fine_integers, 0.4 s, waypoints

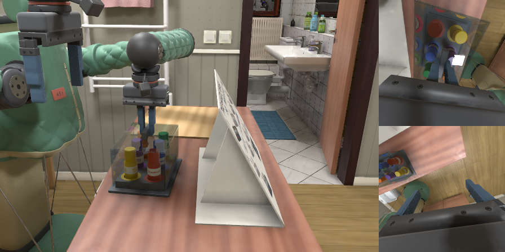R 557 -684 318, 0 0 -100, 0 -100 0, 110. L 612 -386 136, -1 1 -100, -100 -6 1, 13. Camera 882 -1206 453, -18 93 -34, 98 19 1
55684,-68419,31799,-31399,-4,31,11000,61222,-38589,13626,-22841,21530,179,1343

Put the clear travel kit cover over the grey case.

55669,-68414,31813,-31399,-12,29,11000,61246,-38526,12757,-22848,21538,175,0
